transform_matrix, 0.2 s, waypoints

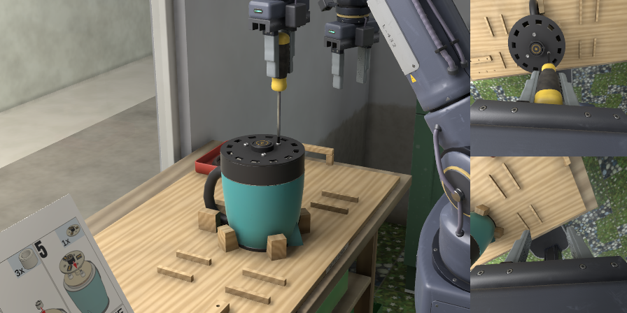R 427 -290 254, 0 1 -100, -42 -91 -1, 56. L 468 -39 335, -1 1 -100, -23 -97 0, 29. Base. Camera -36 1041 652, 45 -81 -38, -88 -48 -2
right matrix: 0.906 -0.423 0.000 0.427 -0.423 -0.906 0.006 -0.290 -0.002 -0.005 -1.000 0.254; gripper: 0.056
left matrix: 0.972 -0.233 -0.012 0.468 -0.233 -0.973 0.008 -0.039 -0.013 -0.005 -1.000 0.335; gripper: 0.029
base: 0.000 0.000 0.000

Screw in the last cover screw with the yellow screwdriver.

left matrix: 0.972 -0.235 -0.012 0.468 -0.235 -0.972 0.006 -0.040 -0.014 -0.003 -1.000 0.351; gripper: 0.000
